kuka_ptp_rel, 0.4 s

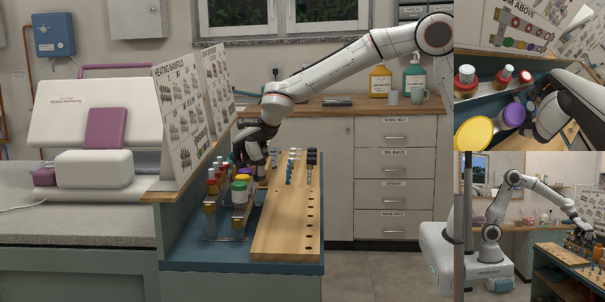R joints 7 13 104 -53 48 57, 661 -151 952, 0 -1 -100, 63 -78 1, 16, tips 24 41 154, 24 92 156, 9 64 89, -14 61 80, -31 59 72. Torso joints 441. Base. Camera 450 1349 1435, 17 -95 -25, -98 -17 -5

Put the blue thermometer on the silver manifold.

PTP_REL {A1 0.17, A2 -0.66, A3 -0.80, A4 0.96, A5 0.94, A6 -2.41}
GRIP(20.1)
SET_thumb({thumb_x -1.6, thumb_y -10.7, thumb_z 1.5})
SET_index({index_x -1.2, index_y 10.2, index_z 1.7})
